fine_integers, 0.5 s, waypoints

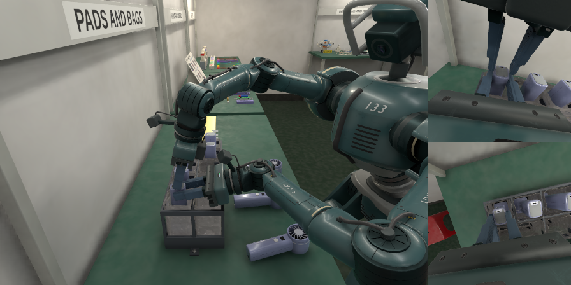R 601 47 990, 25 -5 -97, -18 -98 0, 27. L 600 46 957, 96 -17 -21, -18 -98 0, 29. Base. Camera 592 571 1351, -14 -88 -45, -99 16 -2
60077,4657,99040,30780,-2718,3990,2665,60039,4614,95687,23565,-2152,18985,2935,0,0,0

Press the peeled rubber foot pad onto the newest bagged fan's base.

60942,4443,98375,30771,-2730,4001,1094,60028,4618,95718,23559,-2153,18998,2035,1,0,0
